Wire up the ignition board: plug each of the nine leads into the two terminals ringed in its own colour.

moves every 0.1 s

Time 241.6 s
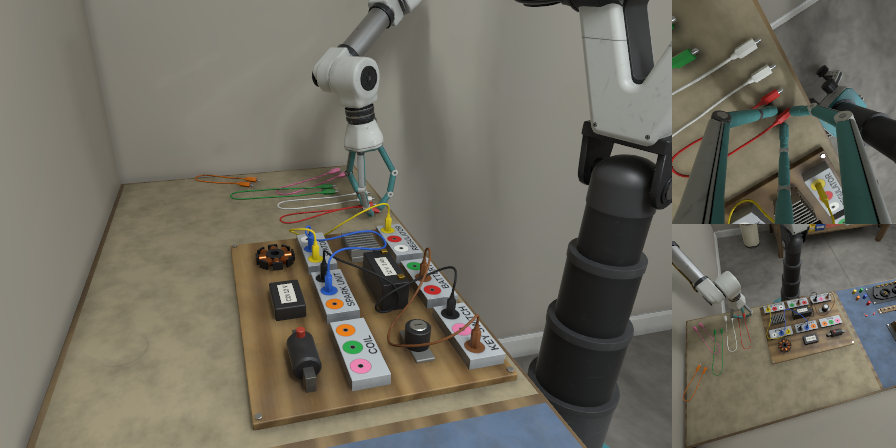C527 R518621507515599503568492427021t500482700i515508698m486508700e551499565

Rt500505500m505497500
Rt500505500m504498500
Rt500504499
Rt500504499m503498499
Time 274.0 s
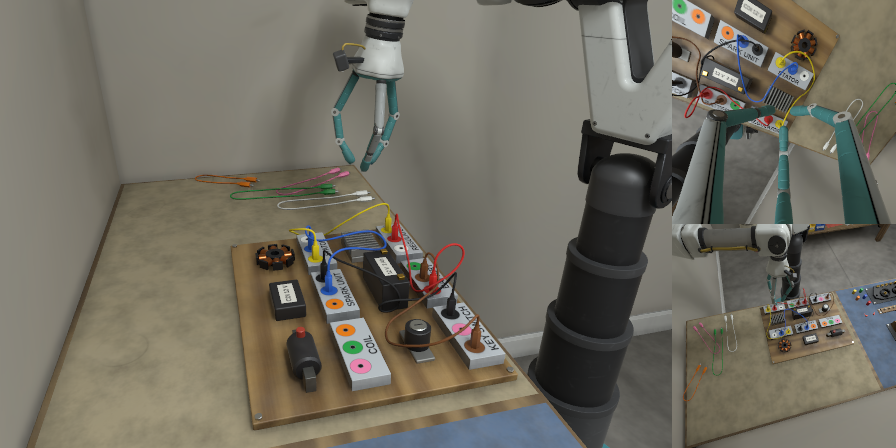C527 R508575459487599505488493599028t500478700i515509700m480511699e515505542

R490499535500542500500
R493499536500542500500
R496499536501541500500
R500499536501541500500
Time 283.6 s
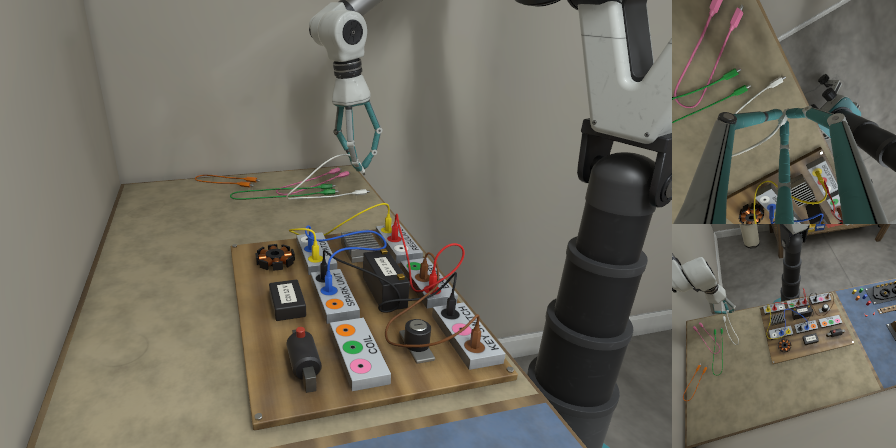C527 R511599523513599504571493430007t500491699i508505700m491506699e564483567

R495432494499495502500i483491493m517486491e525490502
R494429494498493503500e526490502
R494428493498492504500t499515495i481490492m520485490e524492501
R494427493498491504500t499517494i479488491m523484489e521494501
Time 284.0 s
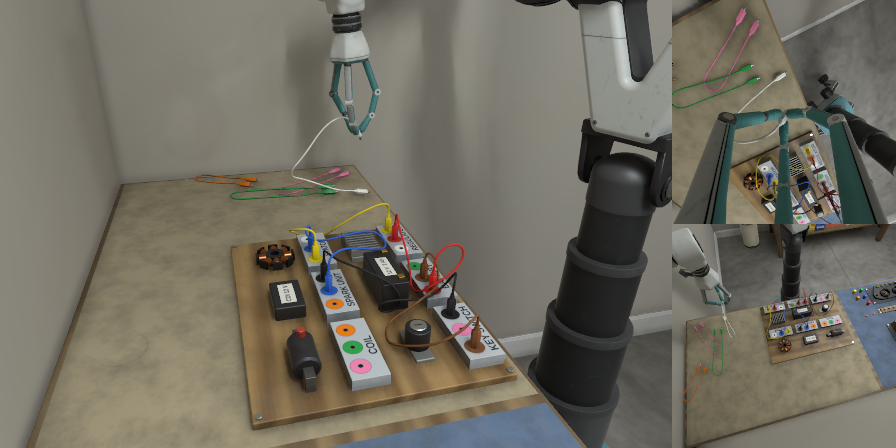C527 R509576521510599503576494435007t500491699i508505699m491505699e572479567

R495428493498490504500t499519493i477487490m525483487e517496501
R495427494497490504500e513497500
R494428494497490505500i478487490e510498500
R494428494496489505500t499519492e506499500
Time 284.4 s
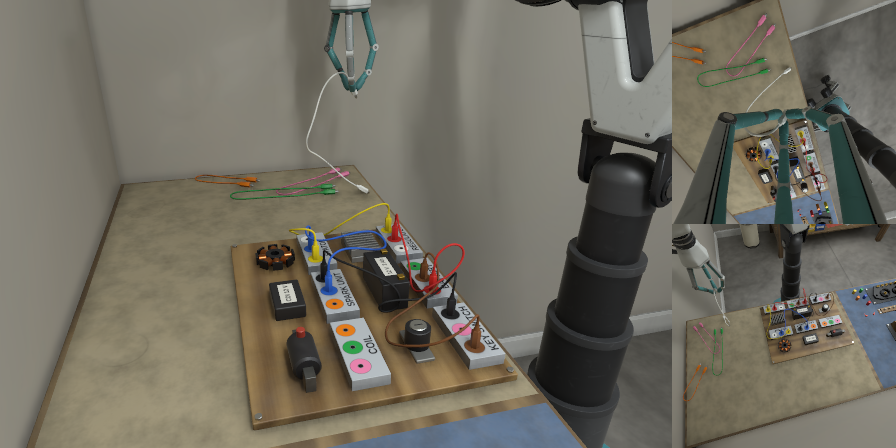C527 R506553519504600501583497444006t500491699i507505700m491505699e578478567

R494428493496488505500e500500500
R493428492496488505500e497491498
R489432490496488505500e493484496
R478448482496487505500
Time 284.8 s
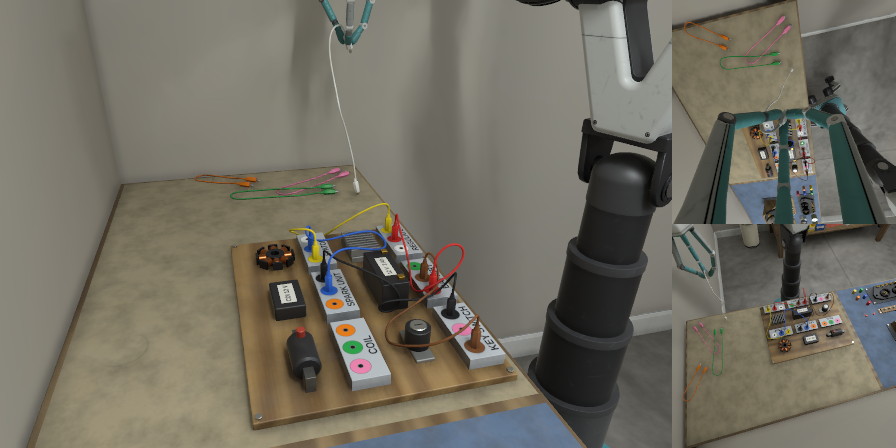C527 R503530517498600496590500456006t500491699i507505700m491505699e577475567

R465467473495487505500
R452487466495487504500t499518493
R445500463494487504500
R444513463494487505500
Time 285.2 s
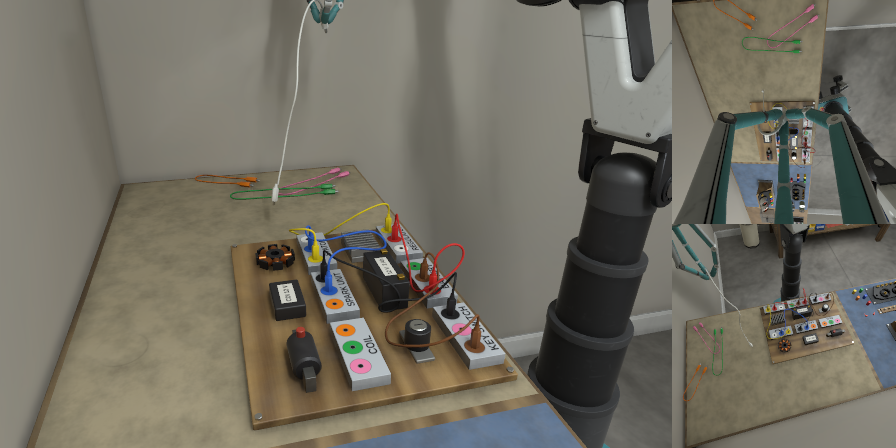C527 R489522507495599490595502470006t500491699i507505700m491505699e562475565

R448523464494487505500t499513495i487491494m518488491
R459537467494487505500t499514495i486491493m519487490
R474546468494487505500t499514495m521486489
R499547467494488505500t499514495
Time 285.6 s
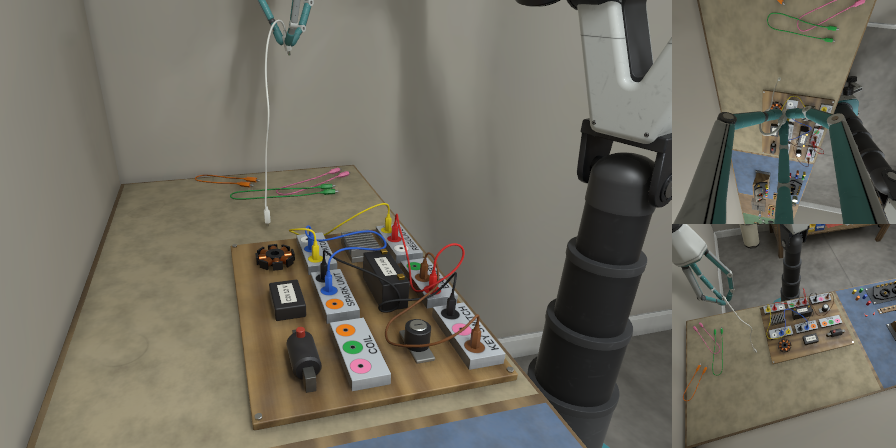C527 R474533496492598482599505484007t500491699i508505700m491505699e548481562

R524541463494488505500t499516494i482489492m523485488e516501506
R543532461493488504500t499518493i480488491m525484487e525498508
R553525460493488503500t499519493i479488490m526483486e528498509
R557524462494489502500t499519493m525483487
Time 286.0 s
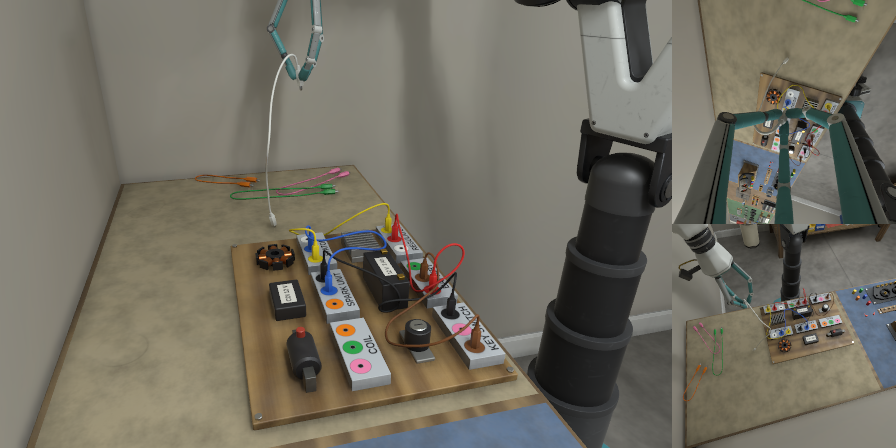C527 R483545483491596475600509497006t500491699i508505699m491505699e553482564

R556526463494489502500t499519493m524483487
R554533465494490502500t499518493
R550539468494490501500t499518493
R544547472494491501500t499518493
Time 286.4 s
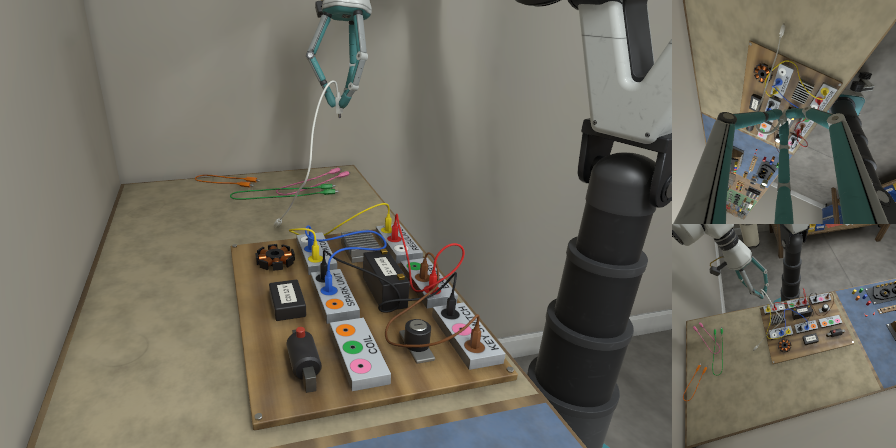C527 R501555471492594468599512508006t500491699i508505699m491505699e560480565

R539552475495491501500t499518493i480488491
R534558478496492501500t498518493e494505500
R531560480496493501500t498518493e486508497
R530561481497495500500t498518493e478512496
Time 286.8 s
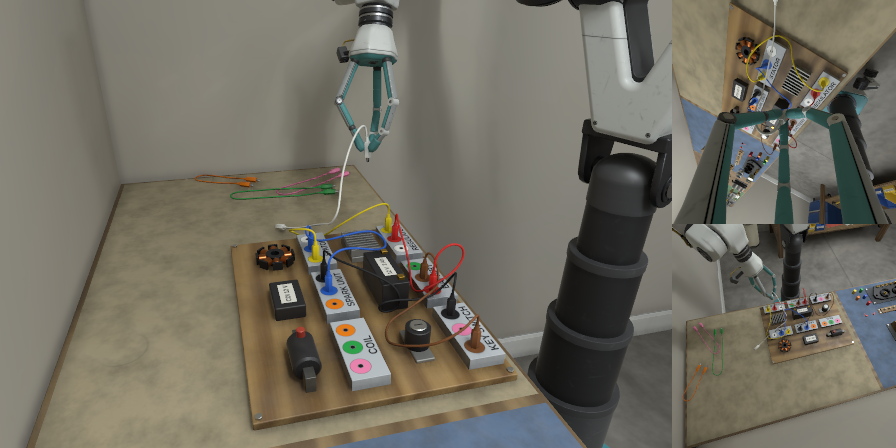C527 R513574463494592462598514517006t500491699i508505699m491505699e558481565

R530559481t498518493
R529554481t498518493m525483487
R528548481t498518493
R526539483t498518493
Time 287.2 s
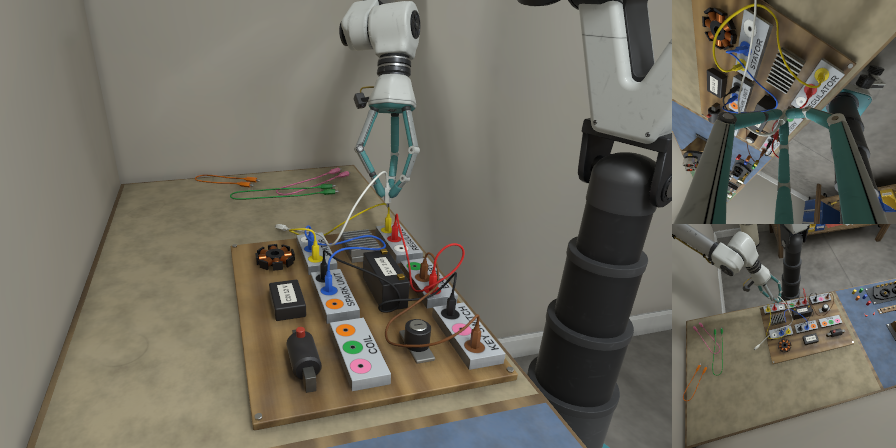C527 R522593458495592461597514519006t500491699i508505699m491505699e547487563

R523531485t498518493
R519523487t498518493i481488491
R515516490t498518493
R510509493t498518493
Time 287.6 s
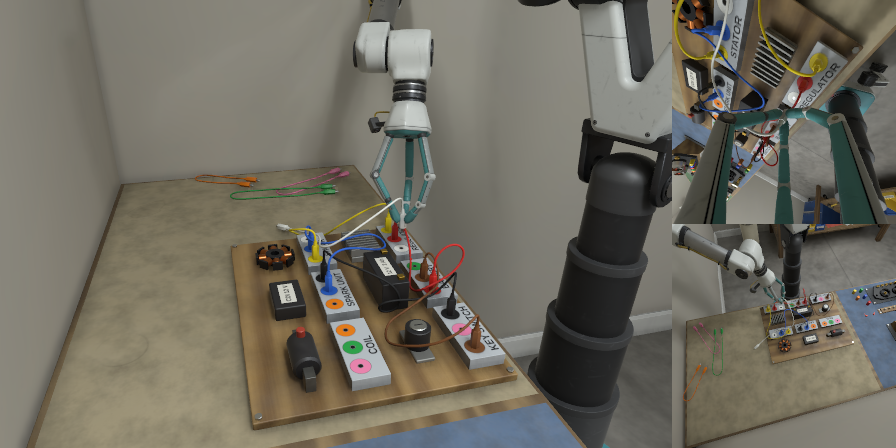C527 R528602453495592460597514519006t500491699i508505699m491505699e539493559

R506504496t498518493i481489492
Rt500519492i475486488m523486489
hold
hold
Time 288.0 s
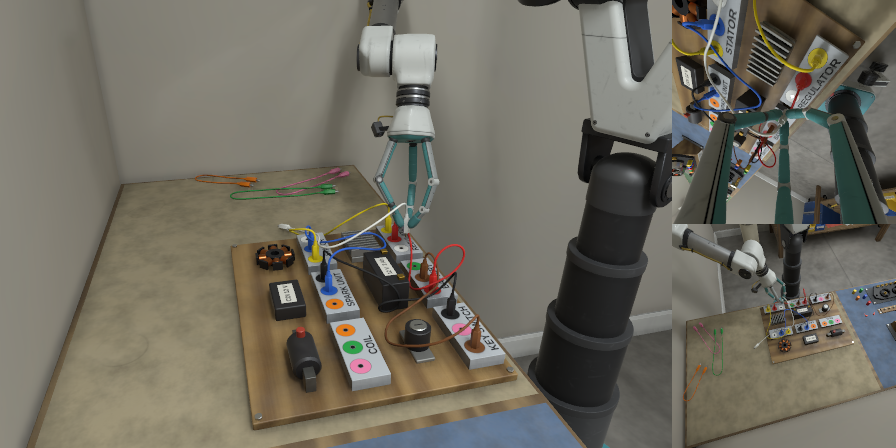C527 R529603453495592461597513519006t500491698i508505699m491506699e537494559

Rt500513495i483490492m517490493
Rt500513496
R499499499500501500500
R496499498501502500500
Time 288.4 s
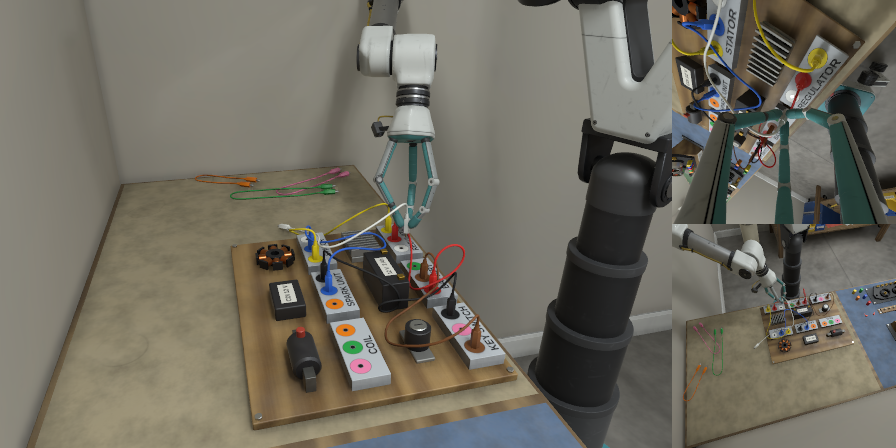C527 R529603453495592461597513519007t500491699i508505699m491506699e537494559

R493502499501503499500
R494508500
R496512502
R500514503
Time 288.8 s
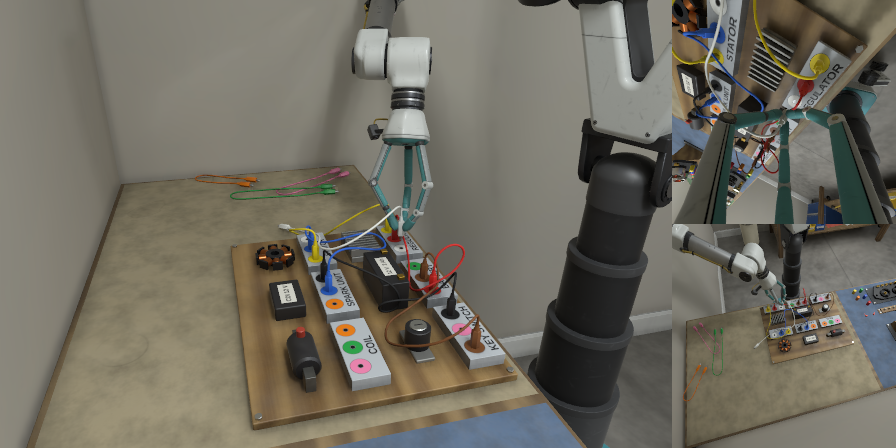C527 R527605453495592461598512517007t500491699i508505699m491506699e536495558

R503512503
R505509503
R506506502
R505506501
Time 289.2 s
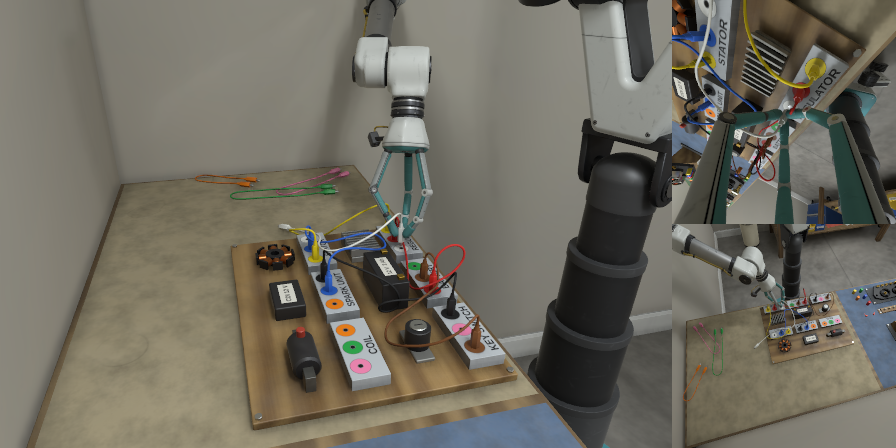C527 R527609454495592461598512516007t500491699i508505699m491506699e535496558

R503506500
R502507499
R502506499
R502504498t500515495i482489492m518489492
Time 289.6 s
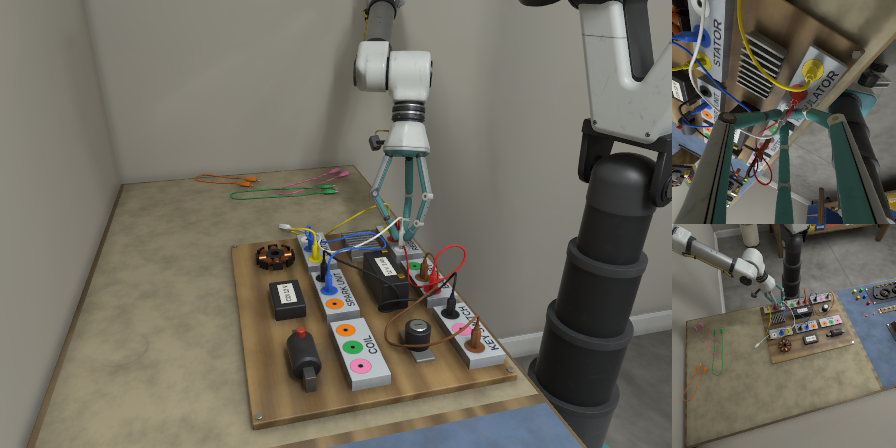C527 R528611454495592461598512516007t500491699i507505699m491506699e534496557

Rt500517494i480488491m521488491
Rt500518493i477486489m523486489
Rt500519492i476486488m524486488
hold
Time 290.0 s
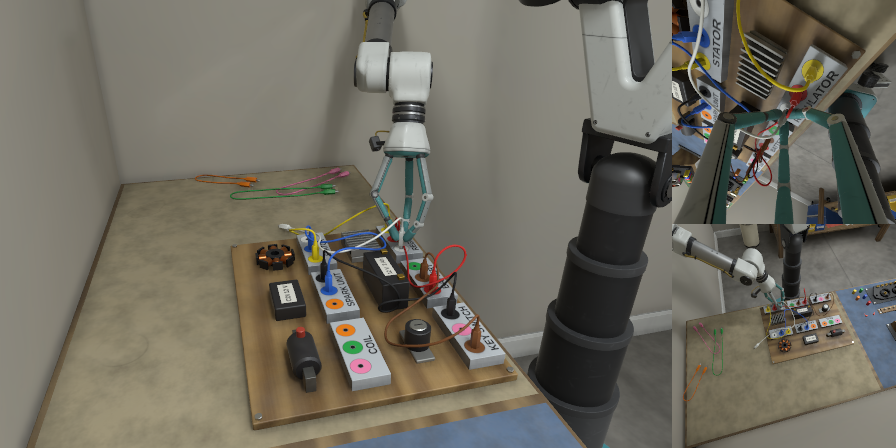C527 R528611454495592461598513516006t500491699i507505699m491505699e534497557

R502503498
R502505498
R502507498
R501509499
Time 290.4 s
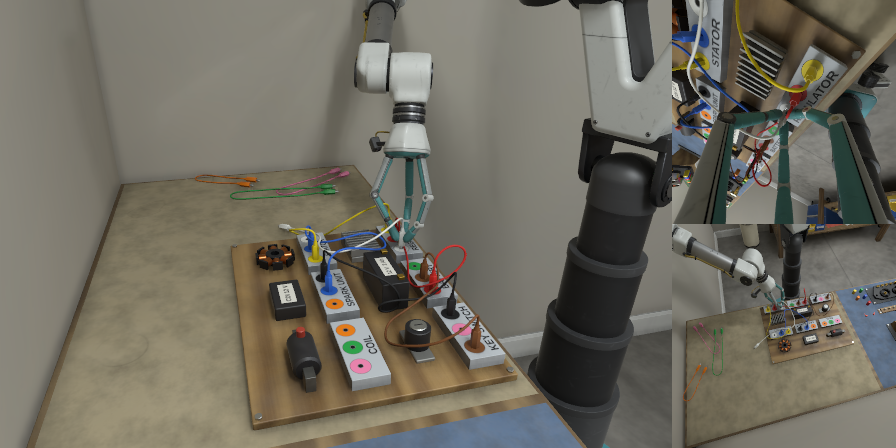C527 R528611454495592461598513516006t500491698i507505699m491505699e534497557

R501510498
hold
R501508498501500500500
hold
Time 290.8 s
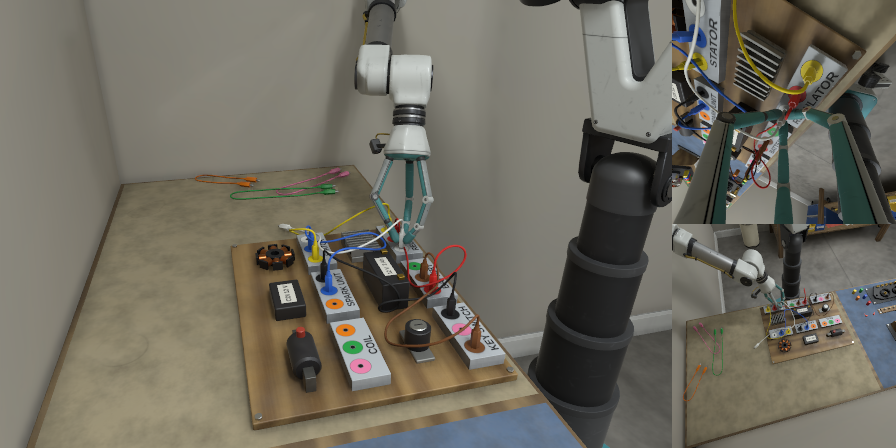C527 R528612454494592461598513516006t500490698i506504698m490504699e533497557

hold
hold
R500509497
R500510497
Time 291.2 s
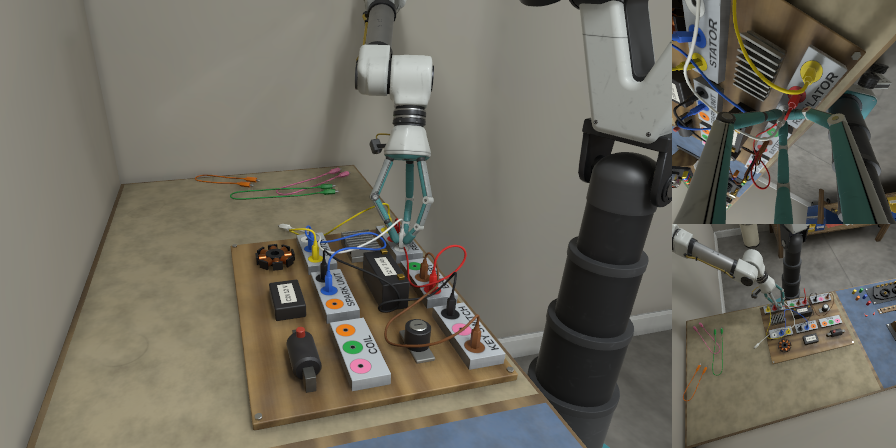C527 R528612455494592462598513517006t500490698i506504698m490504699e533497557

hold
hold
hold
hold
